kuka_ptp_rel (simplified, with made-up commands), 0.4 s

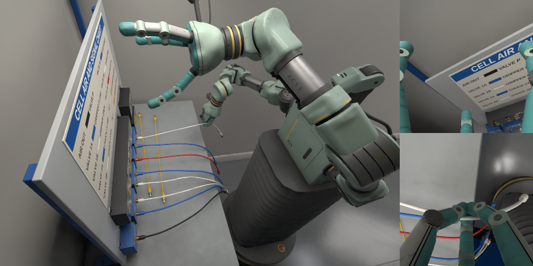R joints 63 67 -54 135 124 -131 -44, 393 -332 966, 22 -8 -97, -87 43 -24, 0, tips 0 -4 147, 4 5 148, -6 4 149. L joints 139 11 -95 67 -139 82 -51, 655 40 1536, 98 0 -17, 0 -100 0, 142, tips 0 82 147, 71 -41 147, -71 -41 147. Torso joints 360. Base. Camera 639 403 1732, -19 -65 -74, -98 20 8

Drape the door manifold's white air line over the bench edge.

R: PTP_REL {A1 -11.30, A2 1.19, A3 2.45, A4 -2.62, A5 -4.97, A6 8.42, A7 -8.57}
R: GRIP(67.2)
